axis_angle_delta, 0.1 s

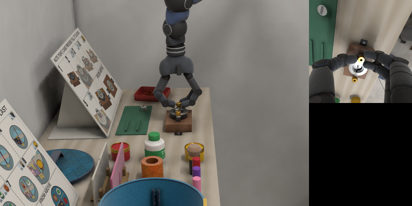R 729 -361 852, -1 0 -100, -95 -32 1, 15, tips 0 -20 158, 15 18 160, -15 18 160. Base. Camera 496 1182 1459, 19 -92 -36, -98 -18 -5

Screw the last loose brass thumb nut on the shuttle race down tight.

position: 0.0 0.1 0.1; rotation: 0.00 0.00 1.00 24.0; gripper: 1.5; thumb: 0.0 0.0 0.0; index: 0.0 -0.1 0.0; middle: 0.0 0.0 0.0
base: 0.0 0.0 0.0
